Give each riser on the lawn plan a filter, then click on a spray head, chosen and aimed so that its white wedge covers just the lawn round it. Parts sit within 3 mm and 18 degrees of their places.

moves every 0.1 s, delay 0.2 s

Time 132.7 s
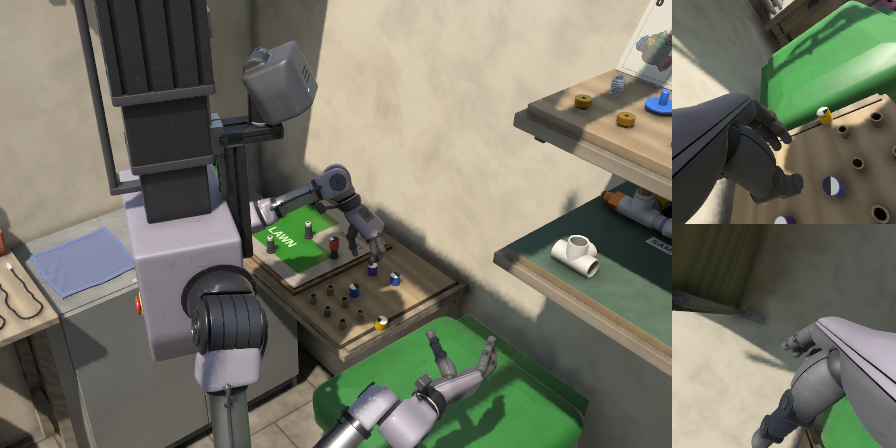C535 R563753520507479597598519497096t515488623i526605624m505606625r484606622l460602603e463785443 L524807659500600500421500562040t515481624i523426626m505426625r489460566l473462559e435773644

L508506479503503502500
L513509466505506503500
L516509457508508505500
L518511451509509507500
L519512450509510508500
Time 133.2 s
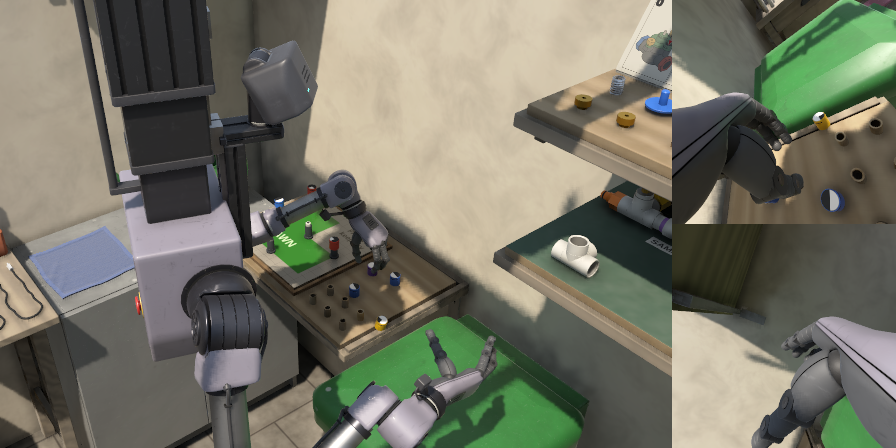C535 R563753520507479597598519497096t515488623i526605624m505606625r484606622l460602603e463785443 L527809652498600505424495565040t515481624i523426626m505426625r489460566l473462559e440778636

L518517452509511508500
L516520459508509508500
L510522472507506507500
L506521484505504504500
L502513493503502502500
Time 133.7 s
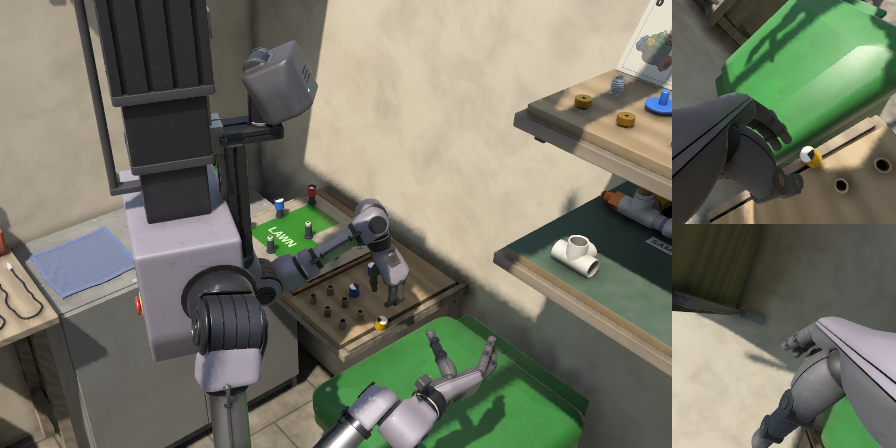C535 R563753520507479597598519497096t515488623i526605624m505606625r484606622l460602603e463785443 L536817628487597521438475575040t515481624i523426626m505426625r489460566l473462559e461786603

hold
hold
hold
L500500501
hold
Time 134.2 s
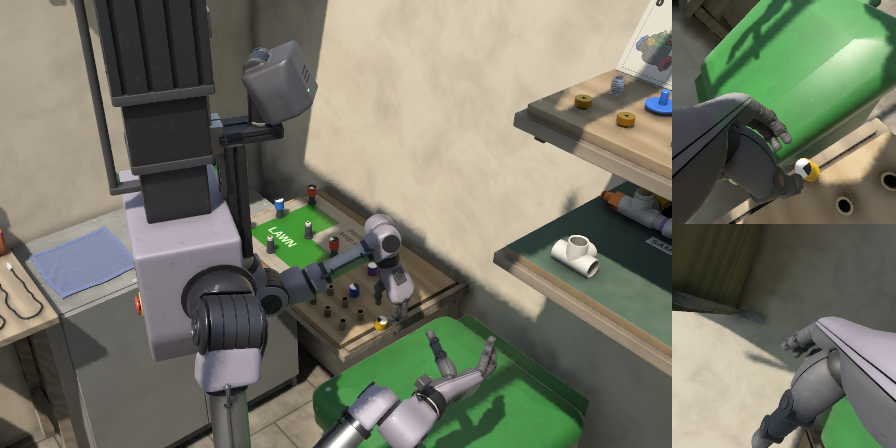C535 R563753520507479597598519497096t515488623i526605624m505606625r484606622l460602603e463785443 L537822624484595526442469575040t515481624i523426626m505426625r489460566l473462559e464785596

L501500501
L501501501
hold
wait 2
L498510503498500501500
L497521507496499501500
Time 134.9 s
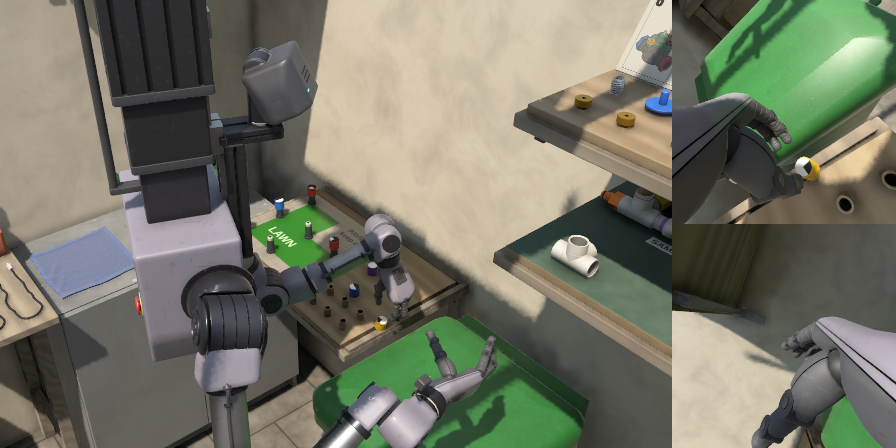C535 R563753520507479597598519497096t515488623i526605624m505606625r484606622l460602603e463785443 L537823624484595526442469575040t515481624i523426626m505426625r489460566l473462559e465785596

L495528508496499501500
L495528508t500499500i500502500m500501500
L496521505t500496500i500503500m500503500
L497513503t501488498i499507499m500506499r500500499l500500499
L499506501t500500501i500502500m500501500r500500501l500500501
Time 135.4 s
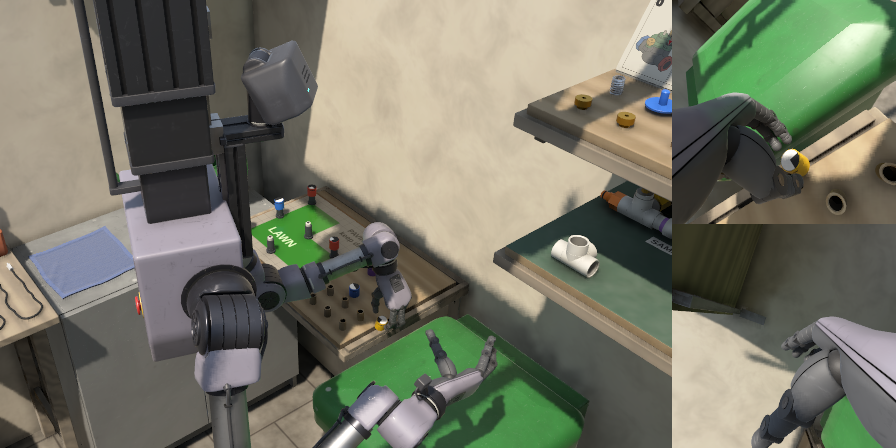C535 R563753520507479597598519497096t515488623i526605624m505606625r484606622l460602603e463785443 L536833627482596522442472576039t515481624i523427626m505426625r489460566l473462559e462786601

L500502500t500501500i500501500m500500501r500500501l500500501
Lt499503501i500498500m500499501
Lt499499500i500502500m500501500
Lt500495500i500505500m500505500r500500499
Lt500495500m500505500
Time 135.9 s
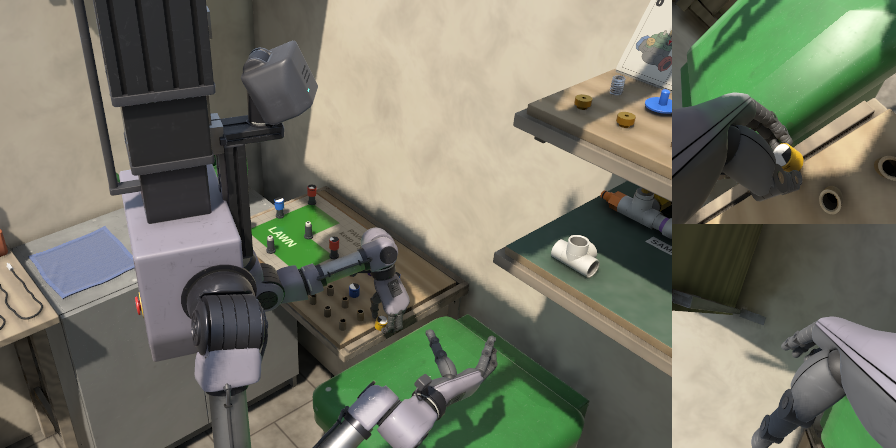C535 R563753520507479597598519497096t515488623i526605624m505606625r484606622l460602603e463785443 L535836628482596522442472576032t515477624i522431625m505430625r489460567l473462560e461786601

Lt500496500i500505500m500505500
Lt500501500i500500499m500506500
Lt501490497i500505498m500505498l500500499
Lt503469488i499515495m500513493r500500498l500500497
Lt504461483i498519494m500516491r500500497
